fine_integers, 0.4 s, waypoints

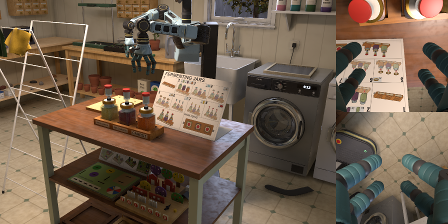R 475 -252 230, 0 0 -100, 39 -92 0, 22, tips 19 -19 131, 19 19 131, -19 19 131, -19 -19 131. L 252 599 310, 0 1 -100, 82 -58 -1, 69, tips 19 43 131, 19 -43 131, -19 -43 131, -19 42 131. Base. Camera 25 2218 678, 6 -94 -34, -100 -7 1
47457,-25174,23028,30798,6202,-41,2200,1861,-1909,13111,1857,1911,13119,-1857,1866,13057,-1857,-1860,13075,25238,59916,31033,-27823,-14423,-47,6939,1875,4291,13123,1857,-4268,13115,-1857,-4277,13120,-1857,4241,13140,0,0,0

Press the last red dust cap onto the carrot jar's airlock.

47450,-25146,23054,30798,6204,-33,2214,1861,-1986,13088,1857,1938,13084,-1857,1876,13052,-1857,-1868,13070,25338,59653,31114,-27907,-14465,-56,7001,1873,4338,13117,1857,-4340,13108,-1857,-4358,13099,-1857,4324,13133,2,0,0
